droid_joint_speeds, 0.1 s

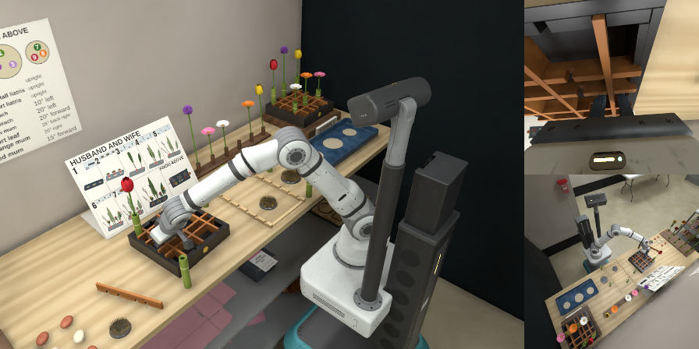R joints -55 33 88 -34 44 -108, 505 490 51, 50 4 -87, -8 100 0, 21. Torso joints 296. Base. Camera -425 988 1034, 56 -59 -58, -74 -67 -2

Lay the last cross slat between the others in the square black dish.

[0.00, -0.16, -0.14, 0.16, 0.24, -0.23, 0.81, 0.002, 0.000, 0.000, 0.00]
